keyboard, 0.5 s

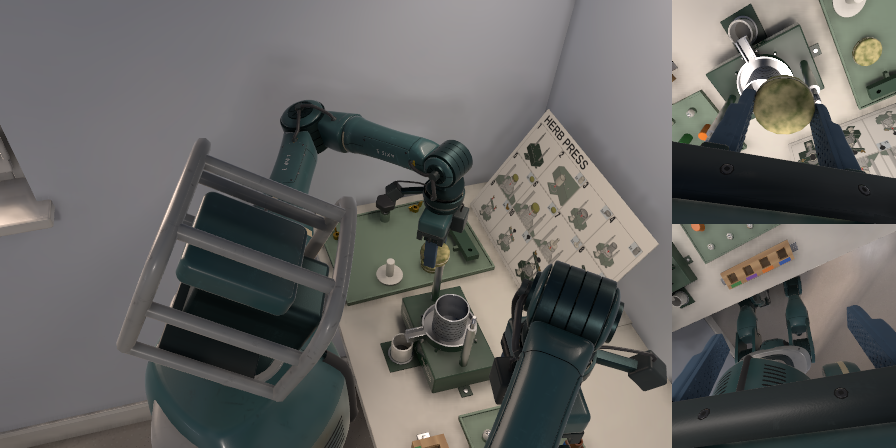R 188 639 315, 0 100 0, 6 0 -100, 110. L 174 901 789, 0 100 0, 42 0 91, 51. Base. Camera 1151, -1 73 69, 100 1 0

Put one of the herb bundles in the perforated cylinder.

L> d35 f59 s38 e1 x8
